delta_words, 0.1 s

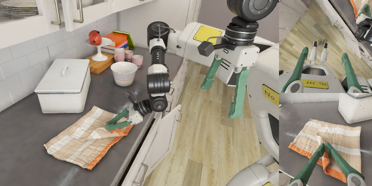R -98 591 627, -80 59 -3, -3 0 100, 3. L 240 286 434, 4 100 1, -24 -1 97, 124. Camera 643, 3 55 84, 100 -6 0

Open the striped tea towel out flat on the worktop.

R left 14 up 4 away 47 tipnear 1 cw 8 tipright 1 open 3 L right 0
